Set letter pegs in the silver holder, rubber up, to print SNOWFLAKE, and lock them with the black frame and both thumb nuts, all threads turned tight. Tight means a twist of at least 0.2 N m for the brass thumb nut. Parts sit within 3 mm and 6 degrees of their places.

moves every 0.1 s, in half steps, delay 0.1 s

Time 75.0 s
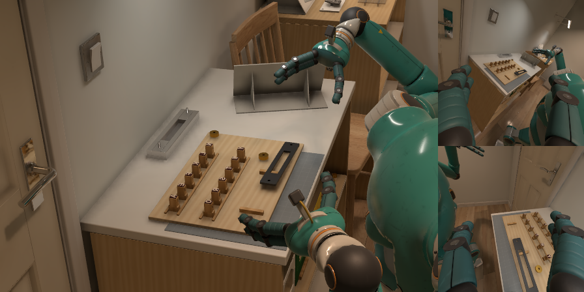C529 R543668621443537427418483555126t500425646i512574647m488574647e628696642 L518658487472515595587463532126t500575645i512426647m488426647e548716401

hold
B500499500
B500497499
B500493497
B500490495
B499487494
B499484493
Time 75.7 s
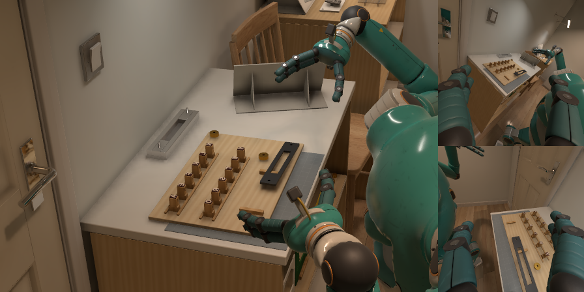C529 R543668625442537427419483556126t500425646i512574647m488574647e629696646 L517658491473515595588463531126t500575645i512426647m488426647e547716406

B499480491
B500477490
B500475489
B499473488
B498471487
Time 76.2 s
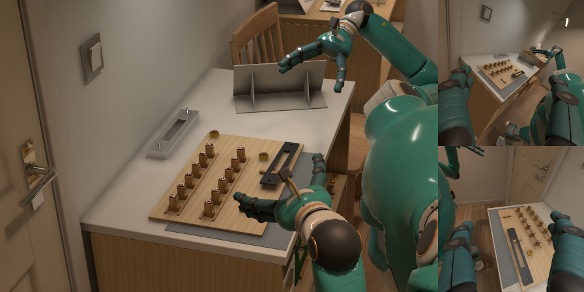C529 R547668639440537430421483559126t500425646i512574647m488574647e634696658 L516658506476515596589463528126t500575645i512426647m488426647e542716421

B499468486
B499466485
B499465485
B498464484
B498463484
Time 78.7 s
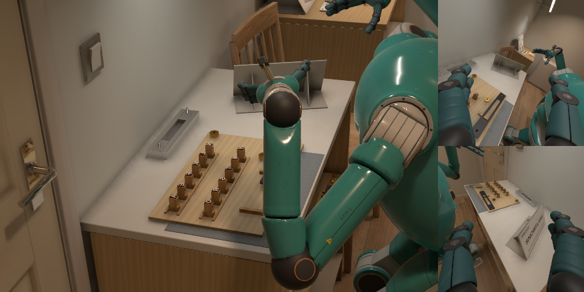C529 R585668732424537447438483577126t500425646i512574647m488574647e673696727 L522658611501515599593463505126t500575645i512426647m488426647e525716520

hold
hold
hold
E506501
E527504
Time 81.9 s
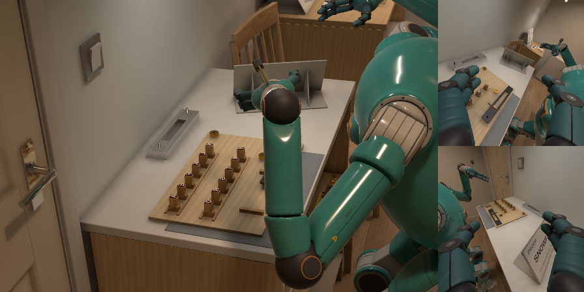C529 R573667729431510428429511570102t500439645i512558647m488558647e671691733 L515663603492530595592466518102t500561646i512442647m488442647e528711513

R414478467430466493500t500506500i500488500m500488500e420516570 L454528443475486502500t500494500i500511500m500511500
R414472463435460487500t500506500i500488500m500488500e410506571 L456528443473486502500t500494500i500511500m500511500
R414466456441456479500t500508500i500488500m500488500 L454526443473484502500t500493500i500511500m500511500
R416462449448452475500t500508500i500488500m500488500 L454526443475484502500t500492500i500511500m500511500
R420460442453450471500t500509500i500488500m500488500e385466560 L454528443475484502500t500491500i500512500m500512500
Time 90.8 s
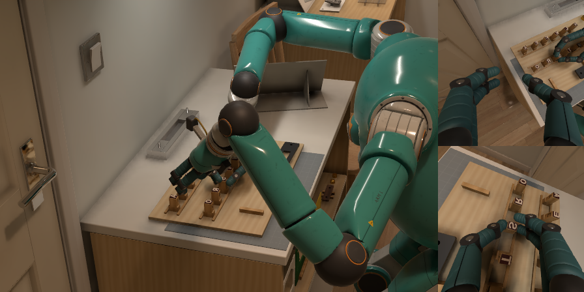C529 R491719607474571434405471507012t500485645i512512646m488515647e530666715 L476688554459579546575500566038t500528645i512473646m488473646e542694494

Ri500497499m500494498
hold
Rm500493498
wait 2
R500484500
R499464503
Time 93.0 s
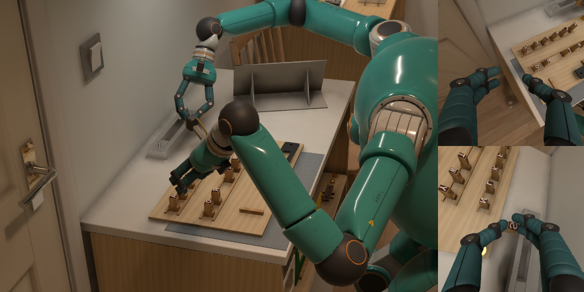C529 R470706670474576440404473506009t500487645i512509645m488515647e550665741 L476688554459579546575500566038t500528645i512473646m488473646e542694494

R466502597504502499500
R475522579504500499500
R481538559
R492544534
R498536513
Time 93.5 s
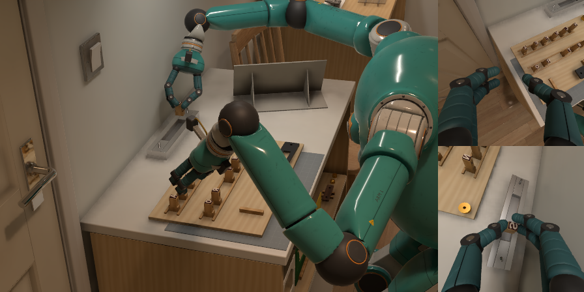C529 R462712695475578442404473506009t500487645i512509645m488515647e551669742 L476688554459579546575500566038t500528645i512473646m488473646e543694495

R501520502
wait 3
R500500500
hold
hold
R503500501
R506500504503500503500
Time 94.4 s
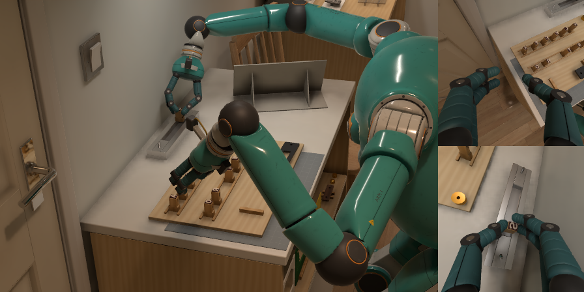C529 R462715695475578442404473506009t500487645i512509645m488515647e551670742 L476688554459579546575500566038t500528645i512473646m488473646e543694495

R506504506503498503500
R504508505
R501508504t500503499m500492497
R501508504
R501510504
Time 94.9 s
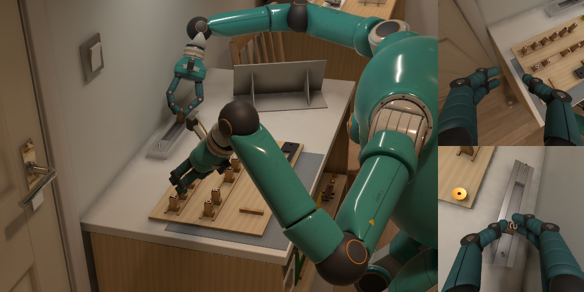C529 R463717697474578443404472505009t500486645i512509645m488515647e552671743 L476688554459579546575500566038t500528645i512473646m488473646e543694495

R502510506
R501510504
R501510502
R503510501
hold
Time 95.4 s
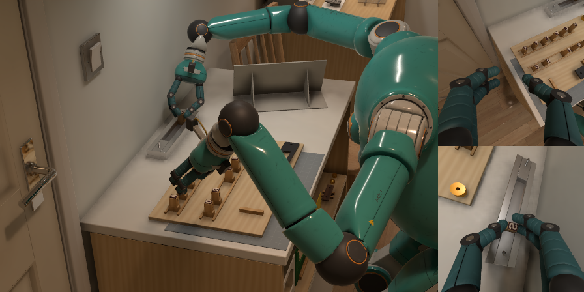C529 R464720698474578443404472505009t500486645i512509645m488515647e553672743 L476688554459579546575500566038t500528645i512473646m488473646e543694495

R500502500
R500500500
hold
hold
hold
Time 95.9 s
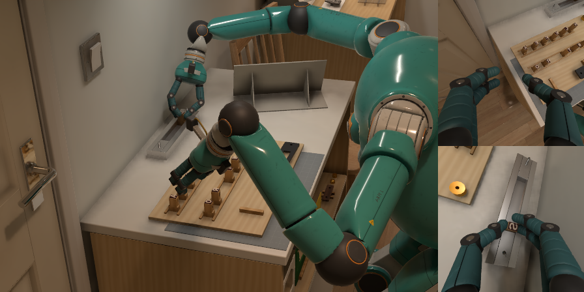C529 R464720698474578443404472505009t500486645i512509645m488515647e552672743 L476688554459579546575500566038t500528645i512473646m488473646e543694495

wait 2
Rt500502500m500496499
Rt500501500m500499500
Rt500498500i500502500m500501500
Rt500497500i500503500m500503500
Rt500496499i500505500m500504499
Rt500494500i500507501m500505500
Ri500507501m500502500
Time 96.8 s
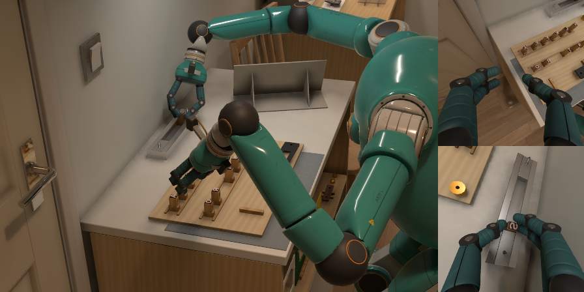C529 R464720698474578443404472505016t500483645i512513645m488519647e553672743 L476688554459579546575500566038t500528645i512473646m488473646e543694495

Ri500506501
hold
hold
hold
hold
R500492500
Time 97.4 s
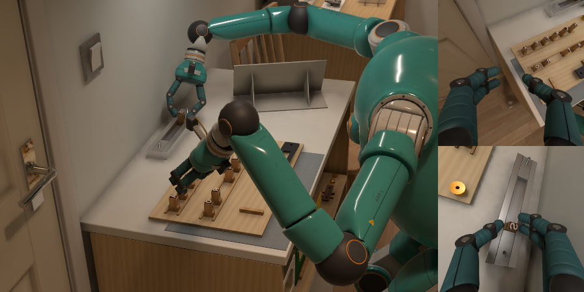C529 R464720698474578443404472505024t500479646i512520646m488521647e553672743 L476688554459579546575500566038t500528645i512473646m488473646e543694495

R500476500
R506462487
R515456463498500501500
R525466439496500501500
R533484420494500502500
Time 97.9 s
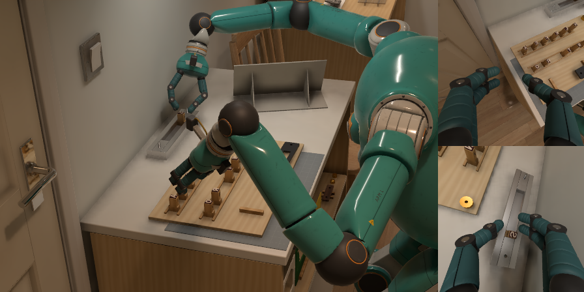C529 R466711692474577443404471505024t500479646i512520646m488520647e553669744 L476688554459579546575500566038t500528645i512473646m488473646e543694495

R539498407492498501500e506494504
R541500405492498501500
R539500405494498500500
R539500405494498500500
R538502410492498501500
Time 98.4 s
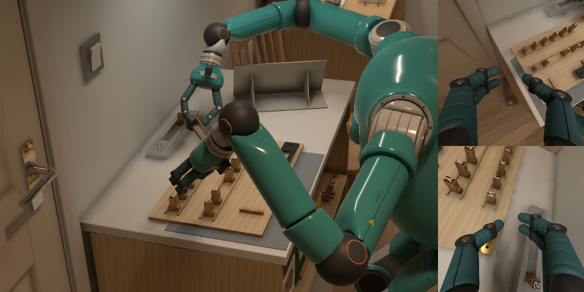C529 R477710664474573437404471506024t500479646i512520646m488520647e553667744 L476688554459579546575500566038t500528645i512473646m488473646e543694495

R536504417
R527510434496500501500
R517518461496500501500e491502492
R508520485
R501510497
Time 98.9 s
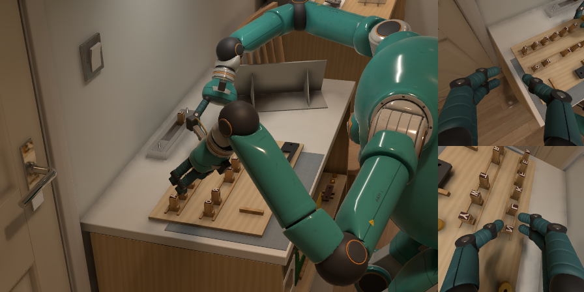C529 R483714649473571435405470507024t500479646i512520646m488520647e551668742 L476688554459579546575500566038t500528645i512473646m488473646e543694495

hold
R500500500
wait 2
R500512500
R501522502500502500500
R499526503
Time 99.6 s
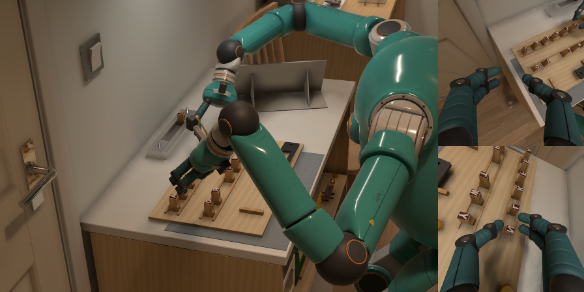C529 R484715649474571435405470507024t500479646i512520646m488520647e550669742 L476688554459579546575500566038t500528645i512473646m488473646e543694495

R499522503498502501500
R500514500
R500504500
hold
Rt500504500i500497501m500495500
Rt500505500i500491501m500494500
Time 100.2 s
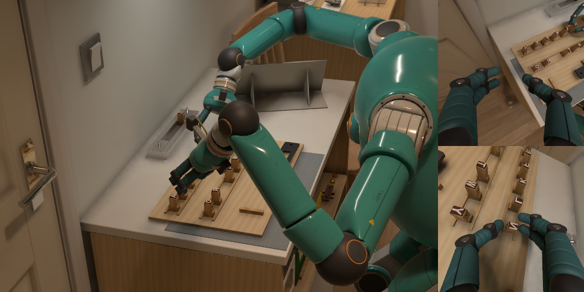C529 R483720650473570434405471508024t500479646i512520646m488520647e551671742 L476688554459579546575500566038t500528645i512473646m488473646e543694495

Rt500505500i500495500m500494500
Rt500505500i500494500m500494500
Rt500505500
Rt500503499i500497499m500497499
Rt500504498i500496498m500495497
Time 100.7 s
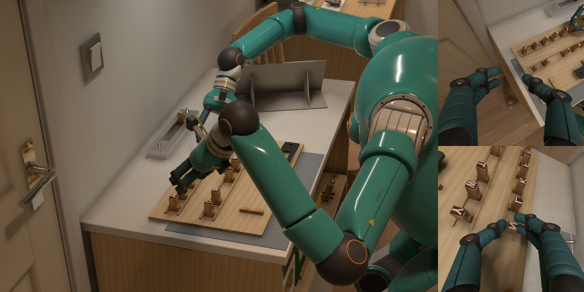C529 R483720650473570434405470508011t500485646i512512647m488515648e551671742 L476688554459579546575500566038t500528645i512473646m488473646e543694495

Rm500494497
Rt500506498i500496499m500492497
hold
hold
hold
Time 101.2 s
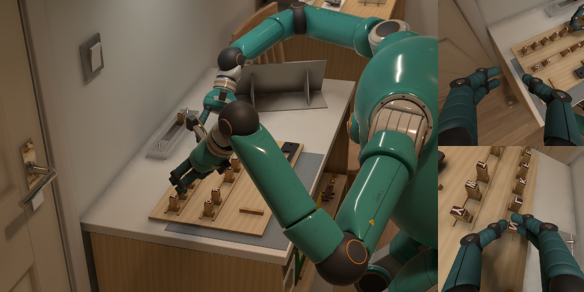C529 R483720650473570434405470508008t500486645i512507645m488515647e551671742 L476688554459579546575500566038t500528645i512473646m488473646e543694495

R500482500
R499462503
R490444516502500499500
R481438533504500499500
R467456561506500498500
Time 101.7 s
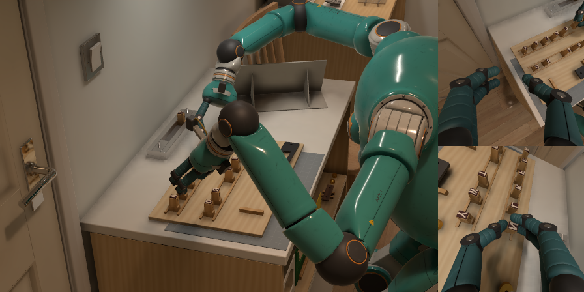C529 R482710652473571435405471508008t500486645i512507645m488515647e552667742 L476688554459579546575500566038t500528645i512473646m488473646e543694495

R454484584505500496500e506492504
R449498594505498496500e500498500
R449500594508498498500
R449500594508500499500
R450504592508500499500
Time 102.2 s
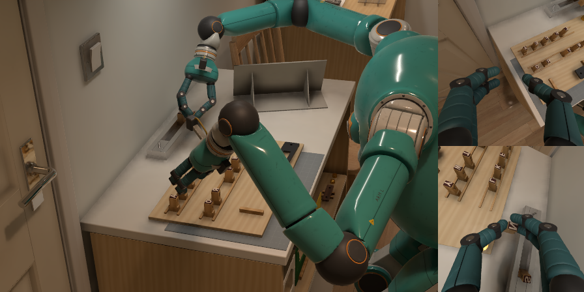C529 R471706673475575438404473506008t500486645i512507645m488515647e552666743 L476688554459579546575500566038t500528645i512473646m488473646e543693495

R459518581506500498500
R470534562506500498500
R485540537
R494536514
R501522504
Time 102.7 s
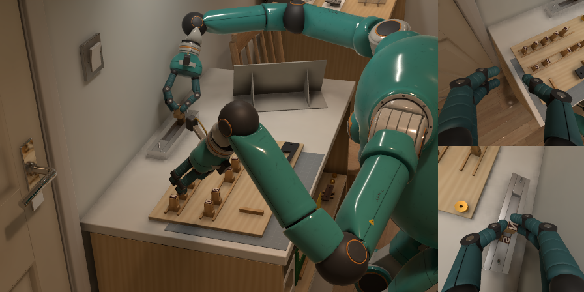C529 R462713693476578442404474504008t500486645i512507645m488515647e549671740 L476688554459579546575500566038t500528645i512473646m488473646e543694495

hold
hold
hold
hold
R500502500
R501506502501500502500
